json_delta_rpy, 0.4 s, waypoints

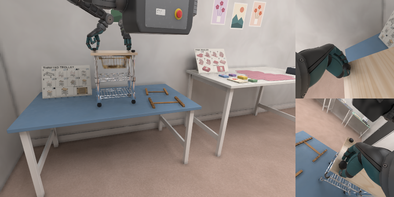R 596 -138 444, 0 0 -100, -96 27 0, 38, tips 15 20 124, 24 73 126, 6 73 125, -10 40 66. L 495 183 455, 0 -1 -100, -3 -100 1, 23, tips 15 -26 125, 23 -63 125, 7 -64 126, -10 -43 55. Base. Camera -744 534 529, 78 -52 -34, -54 -84 2

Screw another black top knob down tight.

{"right": {"position": {"x": -0.1, "y": 0.1, "z": 0.2}, "grip": 0.39, "thumb": {"thumb_x": 0.1, "thumb_y": 0.0, "thumb_z": 0.0}, "index": {"index_x": 0.1, "index_y": 0.6, "index_z": -0.6}, "middle": {"middle_x": 0.2, "middle_y": 0.6, "middle_z": 0.2}, "ring": {"ring_x": 0.0, "ring_y": 0.7, "ring_z": -0.6}}, "left": {"position": {"x": -0.8, "y": 0.1, "z": -3.3}, "rotation": {"roll": 0.0, "pitch": 0.0, "yaw": -0.5}, "grip": 0.08, "thumb": {"thumb_x": 1.6, "thumb_y": -19.4, "thumb_z": -5.7}, "index": {"index_x": -1.0, "index_y": 11.0, "index_z": -3.0}, "middle": {"middle_x": -0.4, "middle_y": 6.5, "middle_z": -2.3}, "ring": {"ring_x": 0.0, "ring_y": 0.0, "ring_z": -0.1}}, "base": {"forward": -0.1, "left": -0.1, "turn_left": 0.0}}
